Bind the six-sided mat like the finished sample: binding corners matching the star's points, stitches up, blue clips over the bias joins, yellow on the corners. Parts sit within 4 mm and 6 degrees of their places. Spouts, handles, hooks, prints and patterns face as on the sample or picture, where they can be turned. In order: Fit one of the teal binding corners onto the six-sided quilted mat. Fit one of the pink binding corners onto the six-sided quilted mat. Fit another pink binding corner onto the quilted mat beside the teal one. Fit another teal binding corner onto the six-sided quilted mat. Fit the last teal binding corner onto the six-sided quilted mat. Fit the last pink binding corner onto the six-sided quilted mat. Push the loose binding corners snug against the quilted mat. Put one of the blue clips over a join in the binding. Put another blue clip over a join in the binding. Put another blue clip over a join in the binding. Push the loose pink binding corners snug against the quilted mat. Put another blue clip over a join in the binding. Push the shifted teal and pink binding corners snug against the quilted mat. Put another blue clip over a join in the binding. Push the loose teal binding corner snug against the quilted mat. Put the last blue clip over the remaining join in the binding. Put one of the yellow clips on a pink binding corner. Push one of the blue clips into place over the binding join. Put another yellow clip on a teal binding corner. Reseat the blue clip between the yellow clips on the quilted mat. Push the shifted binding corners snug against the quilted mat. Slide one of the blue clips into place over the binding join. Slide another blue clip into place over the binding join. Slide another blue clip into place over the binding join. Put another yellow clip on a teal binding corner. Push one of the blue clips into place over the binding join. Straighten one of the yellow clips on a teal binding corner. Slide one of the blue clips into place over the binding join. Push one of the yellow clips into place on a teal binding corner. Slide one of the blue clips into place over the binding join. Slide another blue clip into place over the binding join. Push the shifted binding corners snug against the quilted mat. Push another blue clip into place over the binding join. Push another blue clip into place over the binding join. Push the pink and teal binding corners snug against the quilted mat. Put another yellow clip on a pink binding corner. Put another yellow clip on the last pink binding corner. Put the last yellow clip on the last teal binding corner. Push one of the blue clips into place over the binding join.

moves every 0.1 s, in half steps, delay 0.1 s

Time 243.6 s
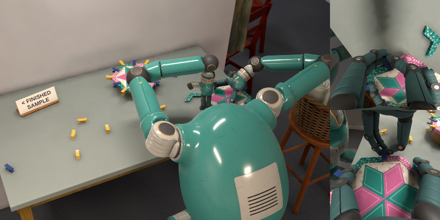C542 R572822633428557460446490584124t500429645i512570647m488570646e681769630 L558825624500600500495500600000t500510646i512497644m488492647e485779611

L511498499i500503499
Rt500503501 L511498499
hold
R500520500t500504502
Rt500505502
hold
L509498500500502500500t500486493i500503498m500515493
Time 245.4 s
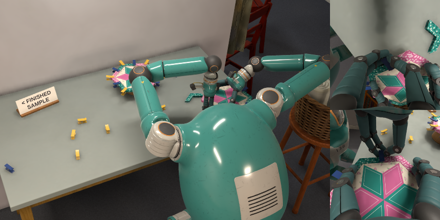C542 R572822633428557460446491584125t500428645i512570647m488570647e681769629 L561825623500600500497500600000t500509645i512501643m488492647e488778612

R498508501t500510502 L501496502
R498486501
R496476502
R497482499t500500501m500498500
Rt500494499m500500499
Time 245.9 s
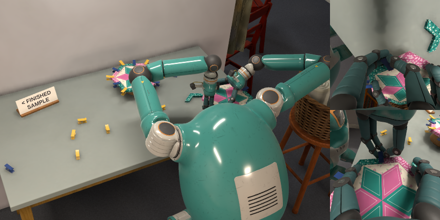C542 R572819633428558462446488583115t500437647i512570647m488569647e682769628 L561824623500600500497500600000t500508645i512501643m488492647e488778611

Rt500493498m500501499
R501500502
hold
Rm500501500 Lt500488495m500517492
L499504498
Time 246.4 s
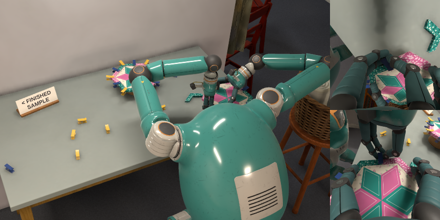C542 R572818633428557462446487583122t500430645i512570647m488569647e682769628 L561825623500600500498500600000t500508645i512501643m488492647e488778611

hold
L500504500
L500502500
hold
hold
hold
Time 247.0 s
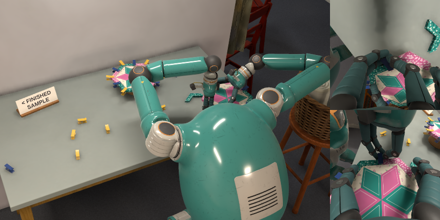C542 R572818633427557462446487583123t500430645i512570647m488570647e682769628 L561825623500600500498500600000t500508645i512501643m488492647e488778611

Rt500506500i500495500m500495500 Lt500491496i500502499m500512494
Ri500489500m500490500 Lt500497499i500501500m500504499
Ri500495500m500495500 Lt500501500i500499500m500499500
Rt500503500i500496500m500496500 Lt500502500i500498500m500498500
Ri500498500m500497500 Lt500503500i500496500m500496500
Rt500502500 Lt500504500i500494501m500494500
Rt500503500 Lt500514499i500483502m500485499
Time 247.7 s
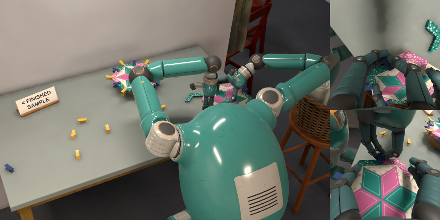C542 R572819633427557462446487583108t500436645i512561647m488561647e682769628 L561825623500600500498500600000t500511645i512499643m488490647e488778611

Ri500498500m500498500 Lt500515499i500483503
Rt500508502i500493501m500493501 Lt500515499i500485502m500492499
Rt500501500i500498500m500498500 Lt500510500i500491502m500498500
Ri500501500m500501500
hold
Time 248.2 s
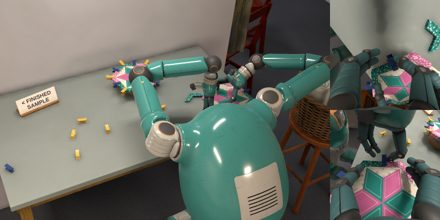C542 R572819633427557462446487583097t500442646i512556647m488556647e682769628 L561825623500600501498499600033t500529645i512480646m488478646e488778611

R500498500 L496500497t500500501
R497494504504496500500 L489500492t500498500
R495488507512492498500 L479500486500498500500t500494500
R488486516525484496500 L467498481502492499500t500493500
R483488523537476493500 L460494481503480496500
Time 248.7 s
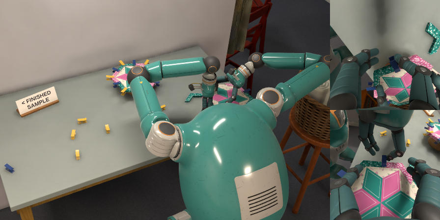C542 R571817634430561463443483580102t500440646i512559647m488558647e681768630 L558825621500600501496499600032t500527645i512479647m488478646e483779610

R477486528547466490500 L457488487505464493500
R472486529551460489500 L456484494506450490500
R471488530550454487500e437462552 L453484498507442487500e439490463
R468492529549452485500 L452486499506438485500
R468496529546450484500 L450488500505436484500
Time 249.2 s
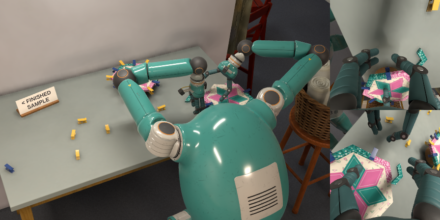C542 R565814642449581472417462542102t500440646i512559647m488559647e666760643 L546822619507599508457496590028t500523645i512479647m488478646e467777602

R468502529543448483500 L451488502502436483500
R469506531538448482500 L452488503502438483500
R471510530535446481500 L452490503501438481500
R471514530533444477500e414474531 L452490503500438479500
R471516530531444477500e411476525 L451492506499438478500
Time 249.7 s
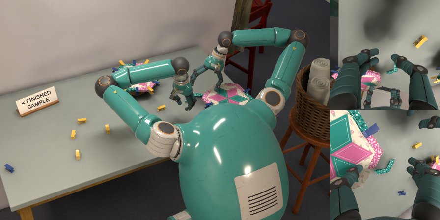C542 R557816650475596486405472483102t500440646i512559647m488559647e644752654 L533819620517597517414506550028t500523645i512479647m488478646e451779589

R471520527524446478500e413482520 L452492508498438476500
R475530525520452478500 L451492506496440475500
R481546519513464482500 L451492506496440475500
R488558511508476489500 L453492505495440473500
R495552507505486493500 L453492505494440472500
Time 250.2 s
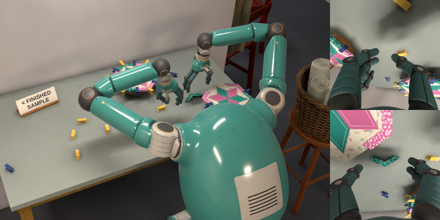C542 R551824657497600498418497442102t500440646i512559647m488559647e625752659 L520816622526593527404528497028t500523645i512479647m488478646e439781572

R499536503503494496500 L452494503493442470500e468496424
R500518500 L451494502493444470500
L451494497490444469500
L451494494489444467500
L451496490488444465500
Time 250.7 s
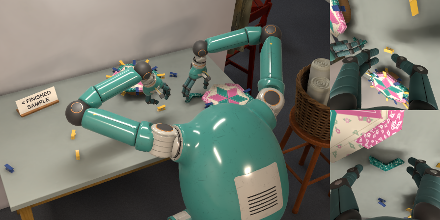C542 R551831658500600499421499439102t500440646i512559647m488559647e624754660 L507814622535587536431549447028t500523645i512479647m488478646e432780551

L452496487488446465500
L453496485487448464500
L453496485486450462500
L455498484484450463500
L456498481484450461500
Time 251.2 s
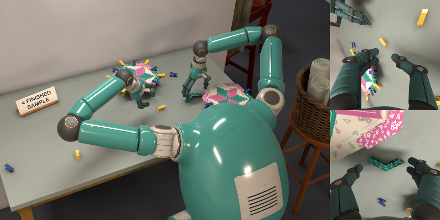C542 R551831657500600499421499439102t500440646i512559647m488559647e624754660 L495813619543578545484555418028t500523645i512479647m488478646e431774527

L459498474483452459500
L464498467482452458500
L470500462482454458500
L475500459482456458500
L481500456479458457500
